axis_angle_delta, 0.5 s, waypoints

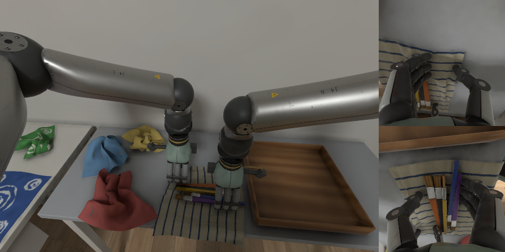R 449 -73 20, 1 -1 -100, -100 0 -1, 78, tips 0 -49 145, 23 47 147, 0 47 146, -23 47 146. L 509 73 20, -6 1 -100, 100 -1 -6, 42, tips 0 31 145, 23 -29 147, 0 -29 146, -23 -29 146. Base. Camera 139 7 550, 75 7 -65, 9 -100 0

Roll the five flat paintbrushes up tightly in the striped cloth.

right position: -0.2 0.0 0.0; rotation: 0.52 -0.85 -0.02 0.3; gripper: 6.8; thumb: 0.0 0.5 0.0; index: 0.0 -0.5 0.0; middle: 0.0 -0.5 0.0; ring: 0.0 -0.5 0.0
left position: 0.0 0.0 -0.2; rotation: 0.11 0.99 -0.08 0.4; gripper: 4.4; thumb: 0.0 0.3 0.1; index: 0.0 -0.1 0.0; middle: 0.0 0.0 0.0; ring: 0.0 -0.1 0.1
base: 0.0 0.0 0.0
